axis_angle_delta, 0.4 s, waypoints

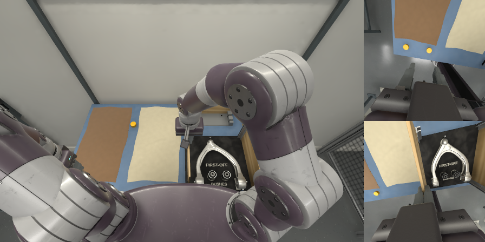R 331 -25 286, -1 -1 -100, 0 -100 1, 5. L 216 405 268, 0 0 -100, 0 -100 0, 48. Base. Head 0 56. Camera 12 2 892, 56 0 -83, 0 -100 0

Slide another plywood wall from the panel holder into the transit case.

right position: 0.0 0.1 -0.6; rotation: 0.49 -0.87 -0.01 0.8; gripper: 0.0
left position: 0.0 0.0 0.0; rotation: 0.76 0.65 -0.02 0.1
base: 0.0 0.0 0.0
